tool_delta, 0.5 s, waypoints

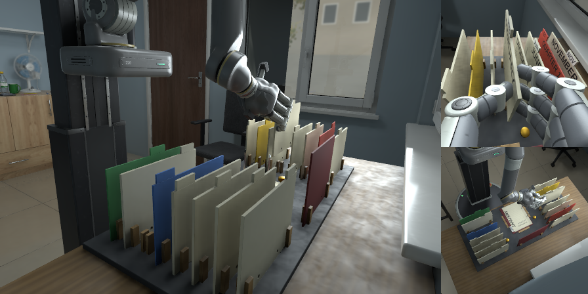R 180 139 861, 60 52 61, 74 -7 -67, 0, tips 0 -12 175, 30 10 178, 0 10 178, -30 10 178. Base. Camera 342, 1 27 96, 100 -4 0

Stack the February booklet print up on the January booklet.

R504498408492540548501t500526485i500484493m500488494r500485494
